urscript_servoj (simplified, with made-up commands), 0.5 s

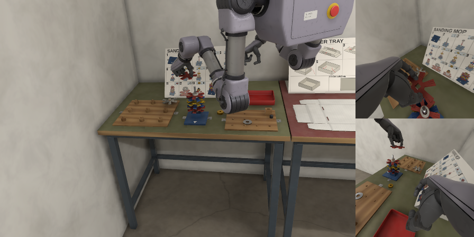R joints 20 -3 100 41 -111 -30, 460 -121 972, -37 17 -91, 53 85 -5, 21, tips 16 21 109, 23 71 109, 5 43 74, -11 40 66, -27 38 59. L joints -6 2 132 1 -85 41, 432 259 1012, 17 -38 -91, -86 -51 5, 18, tips 15 -23 124, 22 -67 125, 5 -45 63, -12 -43 55, -28 -40 51. Torso joints 553. Base. Camera -812 739 1494, 84 -27 -47, -36 -93 -10
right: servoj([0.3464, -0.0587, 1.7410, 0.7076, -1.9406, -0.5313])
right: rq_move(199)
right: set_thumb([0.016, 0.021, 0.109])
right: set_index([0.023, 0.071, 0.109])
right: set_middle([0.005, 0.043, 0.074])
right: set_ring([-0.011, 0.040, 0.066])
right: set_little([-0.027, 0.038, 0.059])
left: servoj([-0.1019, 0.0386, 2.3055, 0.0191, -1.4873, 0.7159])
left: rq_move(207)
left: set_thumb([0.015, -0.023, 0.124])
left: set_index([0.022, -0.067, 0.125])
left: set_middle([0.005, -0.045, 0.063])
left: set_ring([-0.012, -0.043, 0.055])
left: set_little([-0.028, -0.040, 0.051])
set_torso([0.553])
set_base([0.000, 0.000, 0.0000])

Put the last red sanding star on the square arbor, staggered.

right: servoj([0.3458, -0.0589, 1.7420, 0.7094, -1.9377, -0.5305])
right: set_little([-0.027, 0.038, 0.060])
left: servoj([-0.0999, 0.0380, 2.3042, 0.0163, -1.4879, 0.7145])
left: rq_move(247)
left: set_thumb([0.018, -0.038, 0.121])
left: set_index([0.021, -0.053, 0.121])
left: set_ring([-0.012, -0.044, 0.055])
left: set_little([-0.027, -0.040, 0.051])
set_base([-0.024, -0.041, 0.0761])
